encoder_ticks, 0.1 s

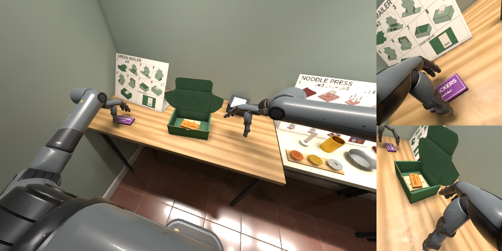R joints 91 68 -95 112 99 -32 22, 575 -61 932, -17 20 -96, 75 66 0, 96, tips 17 -19 119, 30 111 122, 6 113 121, -19 113 118. L joints 0 55 15 92 60 -67 -5, 530 567 852, 1 -5 -100, -100 -3 0, 88, tips 17 6 124, 28 -99 125, 6 -99 125, -17 -99 121. Torso joints 599. Head 18 47. Camera 126 24 1353, 65 21 -73, 31 -95 0
3080,2820,972,3319,3174,1689,2303,96,17,-19,119,30,111,122,6,113,121,-19,113,118,2052,2675,2223,3100,2733,1281,1995,88,17,6,124,28,-99,125,6,-99,125,-17,-99,121,599,2252,2582

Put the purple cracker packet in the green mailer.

3080,2820,972,3319,3174,1690,2303,96,16,-19,119,30,114,120,6,114,121,-19,113,118,2046,2658,2210,3086,2722,1307,1983,88,17,6,124,28,-99,125,6,-99,125,-17,-99,121,599,2251,2582
